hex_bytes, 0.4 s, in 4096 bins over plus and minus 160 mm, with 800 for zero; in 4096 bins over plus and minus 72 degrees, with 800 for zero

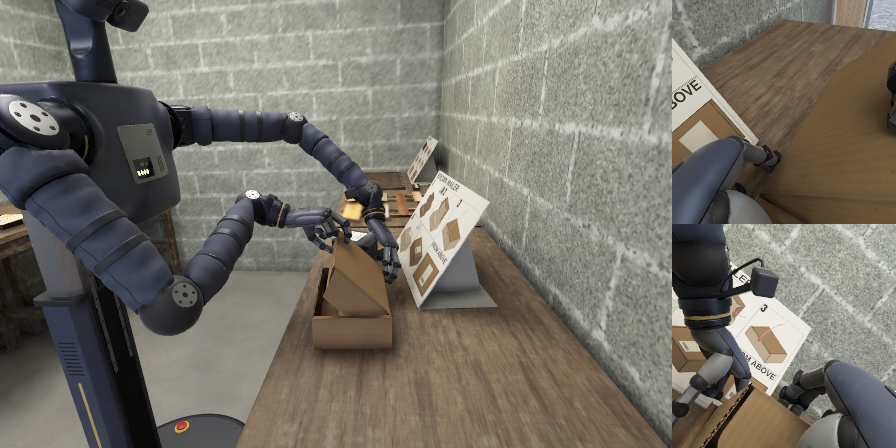R -12 312 810, 54 84 -1, 84 -54 -2, 31, tips 15 26 123, 24 73 125, 6 73 124, -9 40 62, -21 39 56. L 73 408 857, -39 88 -27, -69 -9 71, 96, tips 15 12 123, 23 -106 124, 6 -106 125, -10 -40 66, -21 -39 60. Base. Camera 475, -1 31 95, 100 4 0

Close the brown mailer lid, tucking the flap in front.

7F96C58C474E7F9809AD47FF7D380C8018167FE80181F8127F480F7EF80F80C7EB80080080080080080000080080080080C800809800800800800800800800800800800800800
